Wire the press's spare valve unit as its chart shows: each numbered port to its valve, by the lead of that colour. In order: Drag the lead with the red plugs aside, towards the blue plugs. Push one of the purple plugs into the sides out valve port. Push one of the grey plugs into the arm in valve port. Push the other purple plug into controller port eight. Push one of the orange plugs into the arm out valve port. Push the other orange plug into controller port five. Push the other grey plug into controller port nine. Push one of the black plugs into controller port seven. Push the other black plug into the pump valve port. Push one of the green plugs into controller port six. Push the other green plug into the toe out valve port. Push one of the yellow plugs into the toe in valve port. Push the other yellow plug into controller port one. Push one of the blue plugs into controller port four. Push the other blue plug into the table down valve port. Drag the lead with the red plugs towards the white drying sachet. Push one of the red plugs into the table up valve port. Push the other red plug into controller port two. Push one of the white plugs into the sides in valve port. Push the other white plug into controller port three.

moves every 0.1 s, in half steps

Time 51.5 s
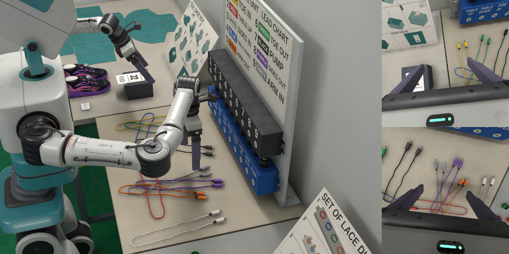C535 R493771584500600500529500404128e471714513 L452760700548587513527500404128e351718717

hold
hold
R501500494500500500488
R503496470502500493500
R508490441505500486467
R512484413505500481500
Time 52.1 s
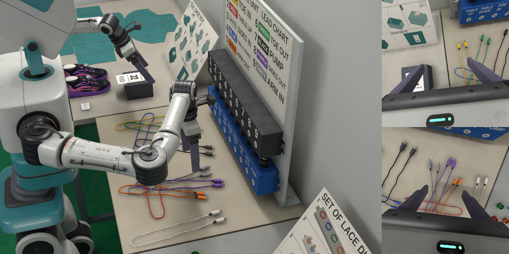C535 R494770575507600502529500404095e469714505 L452760700548587513527500404128e351718717

R514482396506502475475
R515480391506502475500
R514480389506500475480
R514480389506500475500
R514480389506502475480
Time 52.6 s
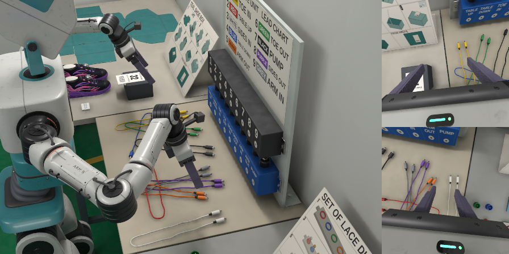C535 R498764544532594509528500404045e451713472 L452760700548587513527500404128e351718717

R515480391506502475500
R513482395506500478490
R510484414504500482500
R508488441503502488500
R505494471502502493500
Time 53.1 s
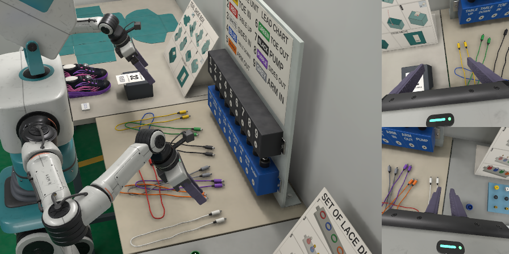C535 R501760522548587514527500404025e425711454 L452760700548587513527500404128e351718717

R501498492
hold
R500500500
R497502502498500501503
R478516514497500510500
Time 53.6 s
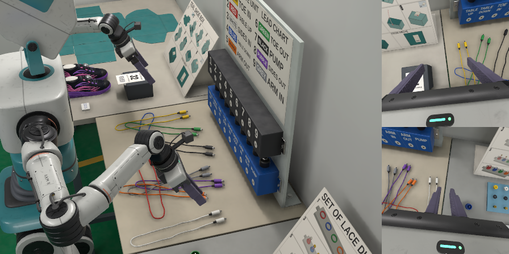C535 R501760522548587513527500404025e424711453 L452760700548587513527500404128e351718717

R456532528495500519504
R433548541492500529500
R419556549491500537500
R414558553490500540500e567510539
R414560553489500538504
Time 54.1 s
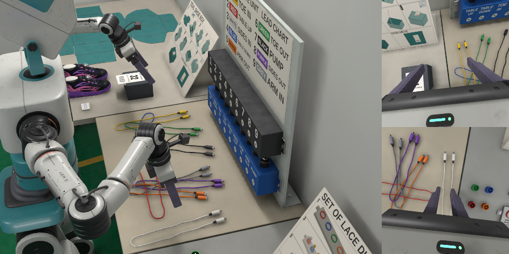C535 R480774534518598505527500404034e437714460 L452760700548587513527500404128e351718717

R421560548491500534500
R431562542493500530500
R458558524495500519500
R484548509
R497526502501498502500
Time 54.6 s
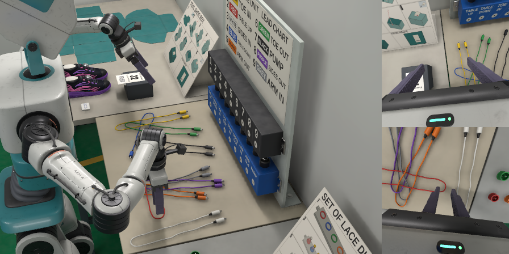C535 R468789542500600499527499404033e448720469 L452760700548587513527500404128e351718717

R500508500
hold
hold
R500522500
R499542498
R499548498
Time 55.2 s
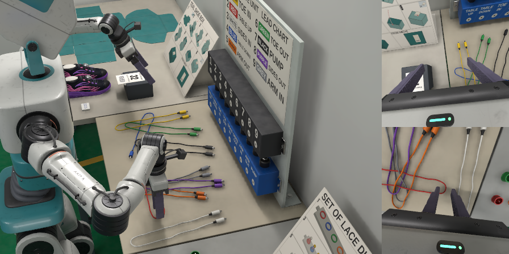C535 R468794541500600500527500404033e448722469 L452760700548587513527500404128e351718717

R500542500
R500524500
R500506500500500500466
R500500500
hold
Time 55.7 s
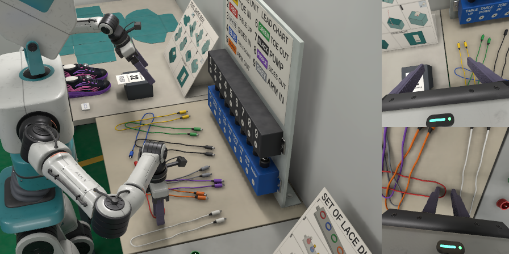C535 R468800541500600500527500404033e448724470 L452760700548587513527500404128e351718717

hold
hold
hold
hold
hold
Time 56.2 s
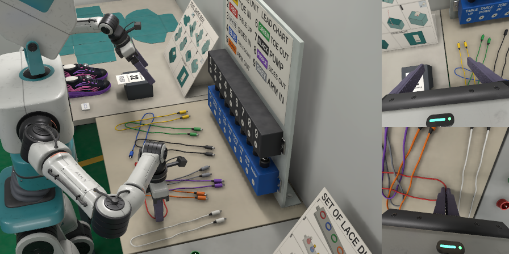C535 R468800541500600500527500404003e448724470 L452760700548587513527500404128e351718717

hold
hold
R500468500
R500434503
R499416508
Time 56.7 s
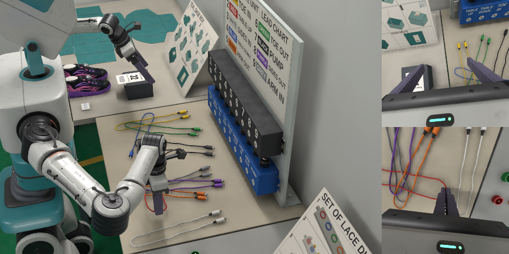C535 R468791542500600500527500404003e448721469 L452760700548587513527500404128e351718717

R498412511500500497500e508466501
R499410516502500493500
R499412521503500490500
R497414530503500488500
R498416537504500485500
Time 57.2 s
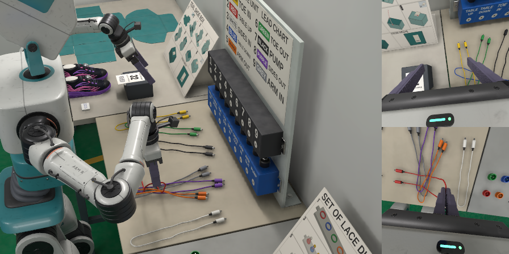C535 R467766548510599503527500404003e451713472 L452760700548587513527500404128e351718717

R499418538504500485500
R499418538504500482500
R499416538505500481500
R496416538505500484500e521450534
R497420535504500485500e513436530
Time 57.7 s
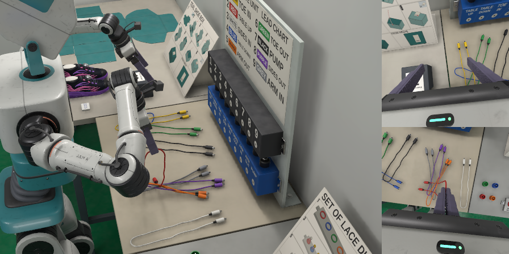C535 R466743559526596507527500404003e458702482 L452760700548587513527500404128e351718717

R497426530505500486500e500430523
R499434521503500490500e492436516
R499442516502500493500e494452515
R498452511e493462510
R499458508e488462504
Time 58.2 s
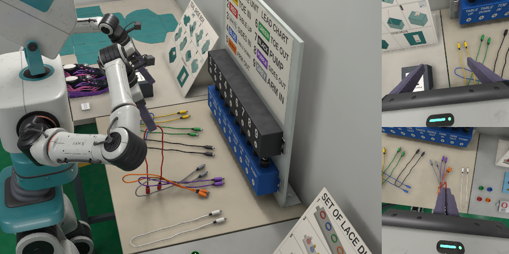C535 R466727563533594509527500404003e457687487 L452760700548587513527500404128e351718717

R499460506e488468504
R499462506e488470504
R500466503e487470502 L500500500
R500468503e490474503
R500480503
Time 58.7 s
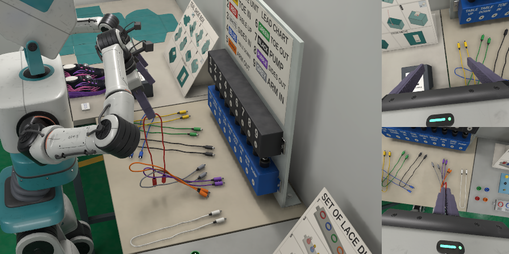C535 R466717565533594509527500404003e454678488 L452760700548587513527500404128e351718717

hold
hold
hold
hold
hold
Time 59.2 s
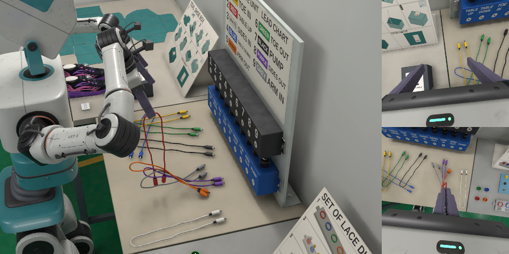C535 R466716565533594509527500404003e453678488 L452760700548587513527500404128e351718717

hold
hold
hold
hold
hold
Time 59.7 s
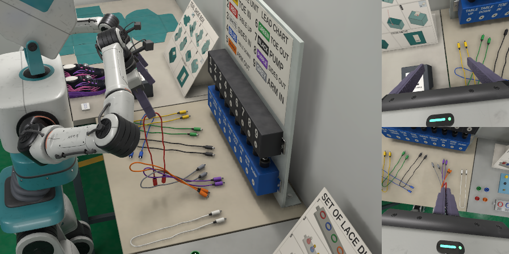C535 R466717565533594509527500404003e453678488 L452760700548587513527500404128e351718717

hold
hold
hold
hold
hold
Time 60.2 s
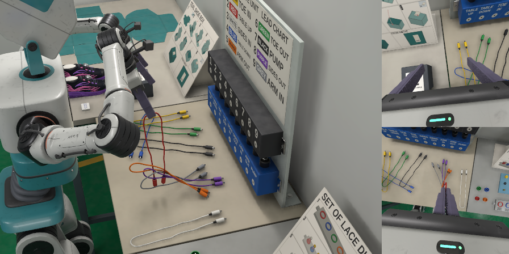C535 R466717565533594509527500404003e453678488 L452760700548587513527500404128e351718717

hold
hold
hold
hold
L509500466495500504491
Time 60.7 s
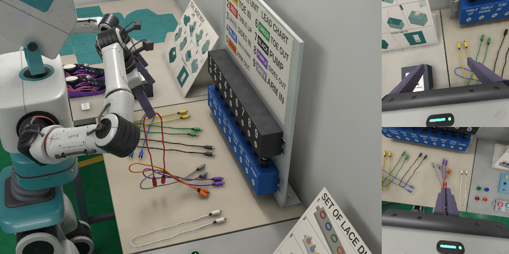C535 R466716565533594509527500404003e453678488 L452760699547587513527500404128e351718717

L517502427489500508477
L526504395482500513500
L530504374479500516462
L530502364478502517500
L532502363478504517471
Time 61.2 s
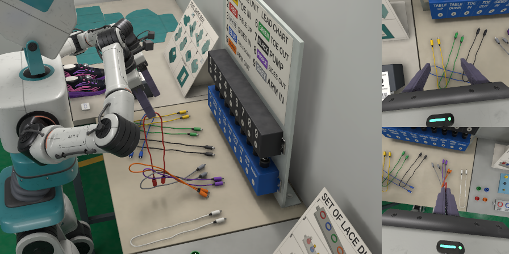C535 R466717565533594509527500404003e454678488 L460761667536593496527486405080e380731713

L532502363476504515500e609514452
L532500363476504515485e598496451
L530500364476506515500e588492448
L530500364476506515490
L530504367476506515500
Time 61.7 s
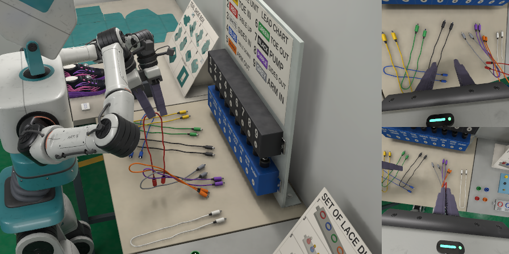C535 R466717565533594509527500404003e453678488 L469761629520595474526470408051e408732697

L529508370477508513495
L530514374480508510500
L529518380480506510500
L528522385482506509500
L525528391483506508500
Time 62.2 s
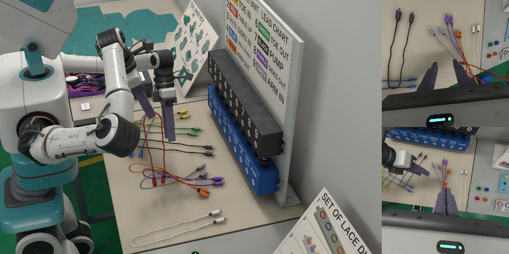C535 R466717565533594509527500404003e453678488 L477766596506590457524457413046e424736676

L524532396485506506500
L522536403486504505500
L518542421490504503500
L514548439493502500500
L507550457496500501500
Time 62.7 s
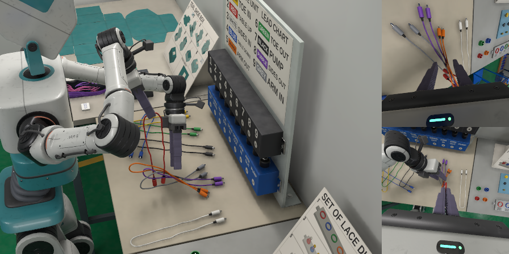C535 R466717565533594509527500404003e453678488 L481777573500586449523451416046e429741658

L503548468
L502544473
L501540479
L500522487
hold
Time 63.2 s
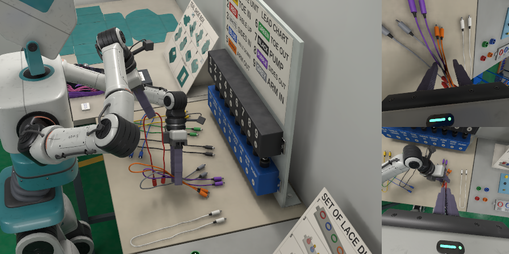C535 R466717565533594509527500404003e453678488 L482786567500586449524450417046e428745652

hold
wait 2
L500502500500500500460
L500502500500500500460
L500500500500500500460
hold
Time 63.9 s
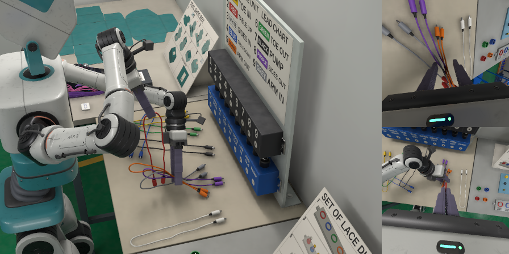C535 R466717565533594509527500404003e453678488 L482786567500586449524450417038e428745652

L500498500500500500462
hold
hold
hold
hold
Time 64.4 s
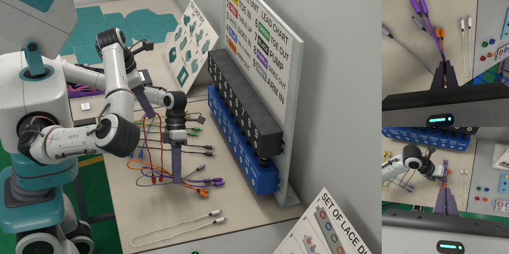C535 R466717565533594509527500404003e453678488 L482786567500586449524450417006e428745652

hold
R500484500 L498514501502496493500
R500470500e488478501 L495528504505492486500e488516524
R498464501e480470497 L495532504504492485500
R498464501e483472501 L495532504504492485500
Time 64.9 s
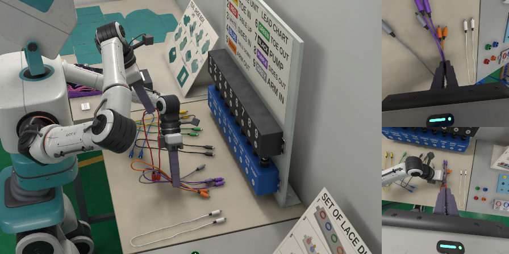C535 R466712565533594509527500404003e451674488 L481790568508587451524450416006e426748656

R500466500e484474502 L494530502504492485500
R502466499e480474500 L496528501505492486500
R500466500e484476502 L498516501503494490500
R500468500e485478504 L500506503500498497500
R500482500e488486501
